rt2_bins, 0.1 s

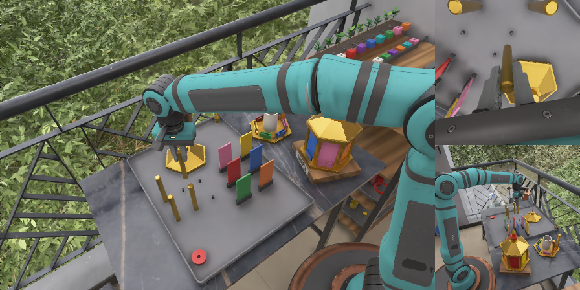R 579 397 876, 0 0 -100, 49 87 0, 15. Camera 5 480 1479, 67 -24 -71, -40 -91 -8

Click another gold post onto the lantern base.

0 134 112 133 128 128 130 255
